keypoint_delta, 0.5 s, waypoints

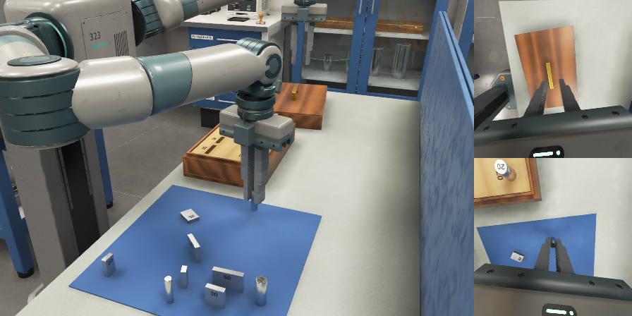R 33 432 694, 1 100 0, 81 -1 -59, 13. L 198 321 1304, 0 100 0, 97 0 -23, 32. Base. Camera 484, 0 45 89, 100 0 0

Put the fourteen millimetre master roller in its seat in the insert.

R524416659509499492488500507 L500500501 B500500500
